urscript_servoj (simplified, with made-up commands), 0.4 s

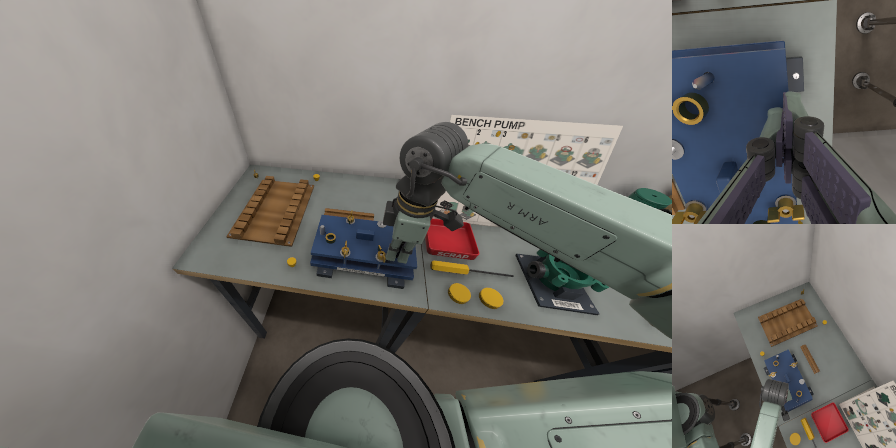R joints 85 107 -70 133 -64 92 147, 537 -74 109, 0 0 -100, -100 9 0, 0. Torso joints 591. Base. Camera 234 13 519, 66 11 -74, 16 -99 0
servoj([1.4817, 1.8674, -1.2242, 2.3239, -1.1205, 1.6084, 2.5596])
rq_move(255)
set_torso([0.591])
set_base([0.000, 0.000, 0.0000])

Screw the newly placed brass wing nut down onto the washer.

servoj([1.4136, 1.9007, -1.2036, 2.3782, -1.0797, 1.5747, 2.6813])
set_base([0.000, 0.000, 0.0001])
